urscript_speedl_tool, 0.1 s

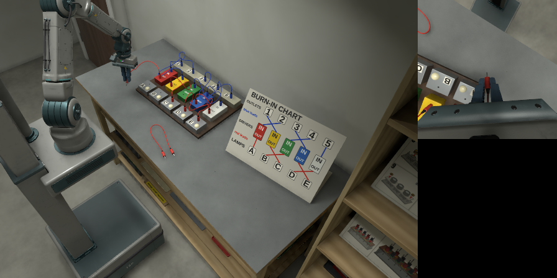R -408 1042 1303, -5 99 -16, -97 -1 25, 11. Base. Camera 1164, -1 75 66, 100 1 0

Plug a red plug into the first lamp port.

speedl(in_tool([-0.041, -0.069, -0.107, 0.01, -0.84, -0.47]), a=5)
rq_move(255)
set_base([0.000, 0.000, 0.00])
